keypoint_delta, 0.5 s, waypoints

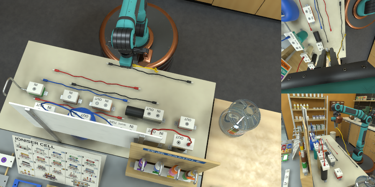R 25 1316 599, 16 99 -4, 22 0 98, 13. Base. Camera 2494, 5 94 33, 100 -5 0

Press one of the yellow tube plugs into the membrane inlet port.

R539459443501499506499499495 B500500500
